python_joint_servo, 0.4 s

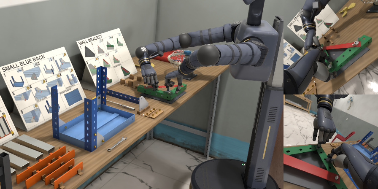R joints 73 10 -81 54 127 -73 -70, 528 71 856, -26 20 -94, -25 93 27, 0, tips 12 52 122, 24 48 122, 6 45 67, -10 42 60, -22 40 55. L joints 102 47 -122 133 39 -49 75, 431 97 864, 3 -2 -100, -83 55 -4, 22, tips 15 -22 124, 14 -74 126, 7 -44 74, -10 -40 66, -21 -39 59. Torso joints 635. Base. Camera 465 2002 1638, 6 -92 -39, -99 -9 5
right.servo_j([1.274, 0.168, -1.419, 0.943, 2.211, -1.273, -1.216])
right.gripper.move(0.000)
right.move_thumb(0.012, 0.052, 0.122)
right.move_index(0.024, 0.048, 0.122)
right.move_middle(0.006, 0.045, 0.067)
right.move_ring(-0.010, 0.042, 0.060)
right.move_little(-0.022, 0.040, 0.055)
left.servo_j([1.786, 0.813, -2.127, 2.318, 0.685, -0.863, 1.303])
left.gripper.move(0.022)
left.move_thumb(0.015, -0.022, 0.124)
left.move_index(0.014, -0.074, 0.126)
left.move_middle(0.007, -0.044, 0.074)
left.move_ring(-0.010, -0.040, 0.066)
left.move_little(-0.021, -0.039, 0.059)
torso.move(0.635)
base.move(0.000, 0.000, 0.000)

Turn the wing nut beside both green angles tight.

right.servo_j([1.262, 0.158, -1.428, 0.928, 2.202, -1.271, -1.226])
right.move_thumb(0.009, 0.044, 0.124)
right.move_index(0.023, 0.047, 0.122)
right.move_middle(0.006, 0.044, 0.068)
right.move_little(-0.021, 0.040, 0.055)
left.servo_j([1.837, 0.881, -2.165, 2.294, 0.698, -0.703, 1.169])
left.gripper.move(0.020)
left.move_index(0.015, -0.070, 0.126)
left.move_ring(-0.010, -0.041, 0.065)
